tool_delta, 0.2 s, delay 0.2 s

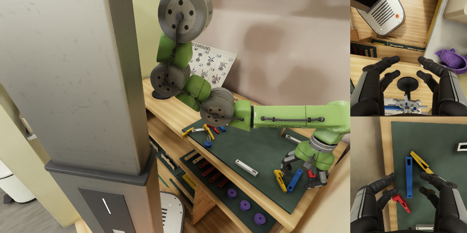R 424 513 348, 1 100 0, -68 0 73, 48, tips 19 -32 146, 18 32 147, -18 32 146, -18 -32 146. L -259 402 812, 7 99 9, -73 0 68, 38, tips 18 27 147, 18 -27 147, -18 -27 147, -18 27 147. Base. Camera 558, 0 60 80, 100 0 0

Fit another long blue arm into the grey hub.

R500501501500500500501t500500500i500500500m500500500r500500500 L500500500t500500500i500500500m500500500r500500500 B500500500
